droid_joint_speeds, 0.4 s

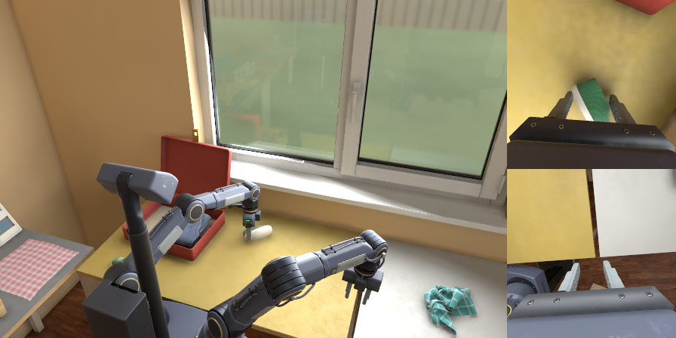R joints -65 -14 -99 84 -26 85 -36, 279 -542 203, 0 10 -99, 1 -99 -10, 44. L joints -26 74 -14 37 -5 78 125, 628 -22 32, -2 0 -100, 98 21 -2, 68. Torso joints 418. Base. Camera -674 -630 1245, 78 35 -52, 39 -92 -3

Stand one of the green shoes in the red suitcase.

[0.00, 0.00, 0.00, 0.00, 0.00, 0.00, 0.00, 0.60, 0.00, -0.04, 0.06, 0.10, 0.08, 0.13, 0.01, 0.38, 0.000, 0.000, 0.000, 0.000]
